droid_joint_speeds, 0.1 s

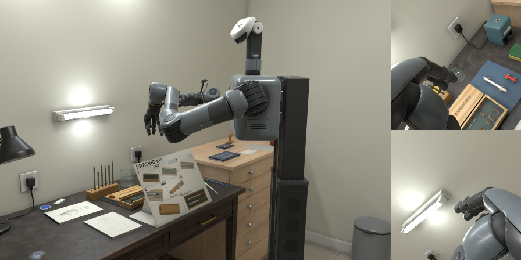R joints -35 25 51 126 -88 48 -130, 401 -432 467, 74 65 -16, 64 -76 -13, 96, tips 17 -13 122, 29 106 123, 6 107 125, -18 107 121. L joints 66 10 -57 96 54 -81 29, 467 -215 344, -11 8 -99, -51 85 13, 96, tips 17 13 122, 29 -106 123, 6 -107 125, -13 -40 67. Torso joints 754. Base. Camera 276 1566 696, 0 -98 -19, -100 0 0

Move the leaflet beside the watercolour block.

[0.00, 0.01, 0.01, 0.00, 0.00, 0.00, 0.01, 0.00, 0.000, 0.000, 0.000, 0.000, 0.000, 0.000, 0.000, 0.000, 0.000, 0.000, 0.000, 0.000, 0.45, -0.02, -0.18, -0.34, 0.68, -0.55, 0.64, 0.00, 0.000, 0.000, 0.000, 0.000, 0.000, 0.000, 0.000, 0.000, 0.000, 0.000, 0.000, 0.000, -0.003, 0.000, 0.000, 0.00]
